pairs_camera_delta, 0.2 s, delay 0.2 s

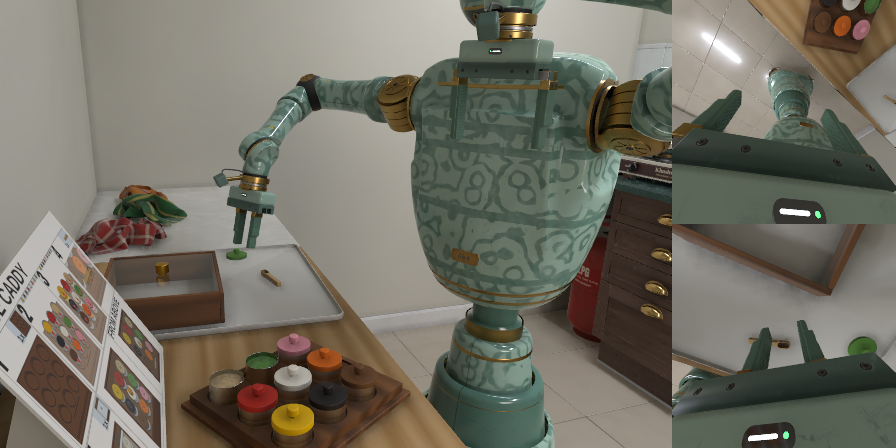R -212 39 1218, -17 98 9, -77 -19 61, 36. L 217 -122 714, -2 96 28, -70 -22 68, 110. Base. Camera 1296, 2 -96 -27

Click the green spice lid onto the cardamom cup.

R: position x=-30 y=-22 z=+97 rotation rx=+0.4 ry=+5.8 rz=+1.2 | L: position x=+0 y=+0 z=+0 | base forward=+0 left=+0 turn_left=+0.0
